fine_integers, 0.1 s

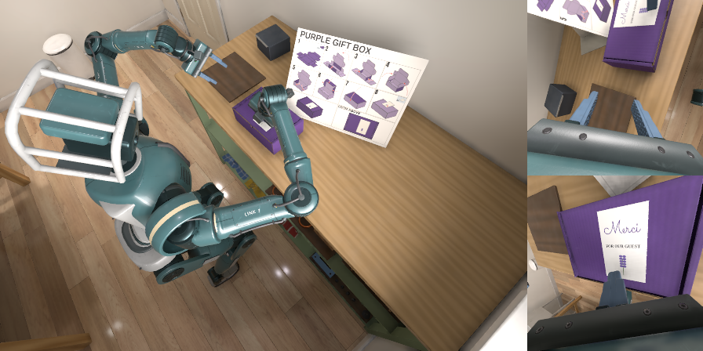R 458 -16 937, -1 46 -89, 17 -87 -46, 0. L 449 205 1012, 52 -26 -82, -85 -2 -53, 60. Base. Camera 145 -550 1698, 21 41 -89, 77 -63 -11
45846,-1589,93718,-26524,-2274,-417,0,44934,20526,101219,-19361,20376,-8406,5969,0,0,0

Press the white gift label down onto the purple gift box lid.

45783,-1619,92760,-26518,-2282,-368,28,45006,20419,101181,-19322,20350,-8292,5969,-10,-20,3
